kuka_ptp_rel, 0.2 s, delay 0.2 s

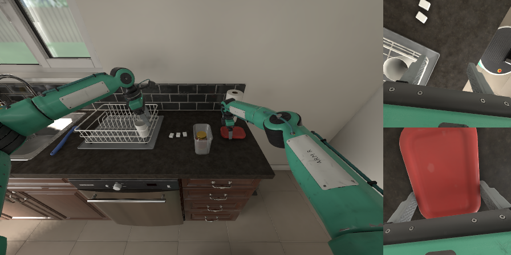R joints 89 10 -122 29 -72 76 -70, 822 -252 23, 0 -17 -99, -100 2 -1, 109. L joints 95 44 -84 89 100 -86 -29, 664 217 237, 8 -25 -97, -96 -27 -1, 76. Torso joints 697. Camera 144 1 590, 79 0 -62, 0 -100 0

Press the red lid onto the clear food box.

R: PTP_REL {A1 2.95, A2 1.25, A3 0.40, A4 2.95, A5 -0.05, A6 1.82, A7 1.01}
R: GRIP(96.0)
